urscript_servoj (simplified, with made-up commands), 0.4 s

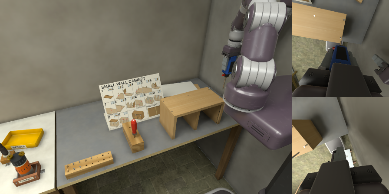R joints 15 32 17 116 1 15 -4, 379 -276 1122, -1 1 -100, -20 -98 0, 0. L joints -38 25 34 74 0 47 39, 413 -84 1205, 0 0 -100, 1 -100 0, 46. Torso joints 966. Base. Camera -296 682 1659, 77 -29 -57, -36 -93 -2
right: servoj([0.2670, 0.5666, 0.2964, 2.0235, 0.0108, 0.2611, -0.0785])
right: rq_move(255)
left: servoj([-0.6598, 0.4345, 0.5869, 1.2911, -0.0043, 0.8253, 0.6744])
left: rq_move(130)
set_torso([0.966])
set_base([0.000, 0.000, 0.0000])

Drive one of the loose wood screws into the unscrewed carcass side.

right: servoj([0.2671, 0.5663, 0.2968, 2.0241, 0.0110, 0.2599, -0.0787])
left: servoj([-0.6574, 0.4824, 0.6025, 1.2717, -0.0045, 0.7814, 0.6720])
left: rq_move(157)
set_base([0.000, 0.000, -0.0002])
